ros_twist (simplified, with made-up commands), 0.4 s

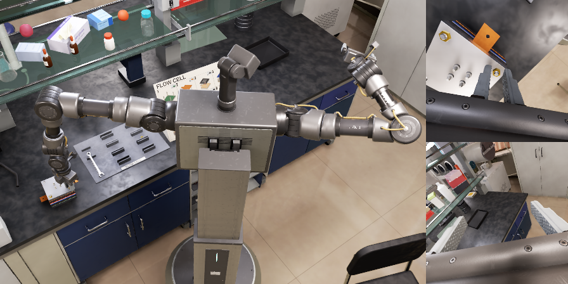R 404 -540 644, 93 -22 -29, -28 -94 -18, 110. L 57 681 87, 0 0 -100, -52 -85 0, 20. Base. Camera -1045 56 1710, 65 -1 -76, 3 -100 3

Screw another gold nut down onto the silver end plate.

right_twist: {linear: {x: 0.000, y: 0.000, z: 0.000}, angular: {x: 0.00, y: 0.00, z: 0.00}}
right_gripper: {position: 0.110}
left_twist: {linear: {x: -0.001, y: -0.001, z: 0.000}, angular: {x: -0.01, y: 0.00, z: 2.09}}
left_gripper: {position: 0.020}
cmd_vel: {linear: {x: 0.000, y: 0.000}, angular: {z: 0.000}}
